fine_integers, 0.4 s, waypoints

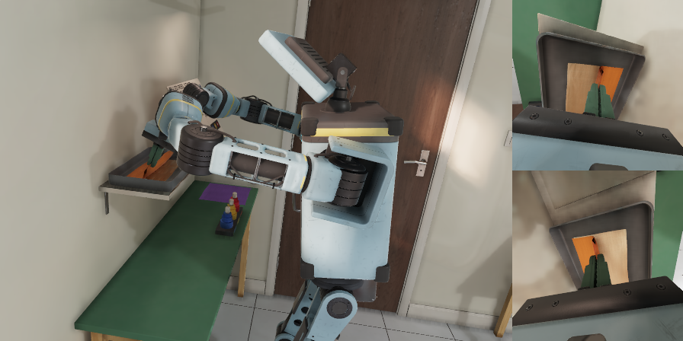R 549 -168 426, 38 -1 -93, -93 1 -38, 2. L 552 20 426, 37 -1 -93, 93 -1 37, 2. Base. Camera 128 1070 804, 9 -94 -33, -99 -12 9
54909,-16808,42564,-20014,20266,-4025,172,55220,1971,42579,20195,20007,3819,172,0,0,0

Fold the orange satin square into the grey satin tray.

53115,-16766,40606,-20419,20658,-3362,0,53456,1927,40603,20615,20407,3155,62,4,8,0
